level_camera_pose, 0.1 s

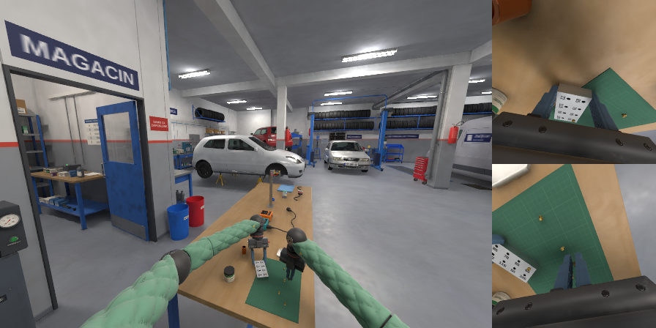R 208 646 692, -8 99 8, 84 11 -53, 7. L 73 679 825, 5 91 -41, 99 0 11, 56. Camera 1560, 0 15 99, 100 0 0
R552661423492599508584511447007 L518670456505591459599500511056

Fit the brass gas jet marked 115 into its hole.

R550661425488598518589519458008 L518670456505591458599500511046
